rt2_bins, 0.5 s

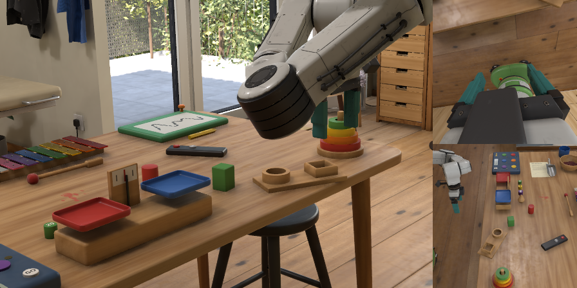R 534 4 188, 0 0 -100, 0 -100 0, 94. Camera -252 1137 549, 67 -69 -27, -72 -69 -4

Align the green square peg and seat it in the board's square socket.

0 127 128 93 128 128 128 0
